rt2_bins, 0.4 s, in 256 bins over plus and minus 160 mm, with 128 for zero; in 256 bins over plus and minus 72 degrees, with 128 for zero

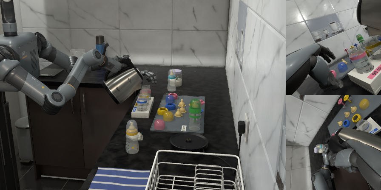R 534 260 278, 7 100 -2, 74 -7 -66, 0, tips 38 72 97, 23 39 103, 6 35 71, -13 34 64. L 692 427 86, 50 -50 -71, -67 29 -68, 68, tips 16 -4 123, 27 -88 125, 6 -89 125, -13 -40 67. Base. Camera 837 -1664 727, -8 94 -32, 100 8 -1

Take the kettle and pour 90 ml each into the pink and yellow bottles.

0 127 113 128 128 128 128 255 128 128 128 128 128 128 128 128 128 128 128 128 128 128 128 128 128 128 74 128 128 128 128 128 128 128 128 128 128 128 128 128 128 128
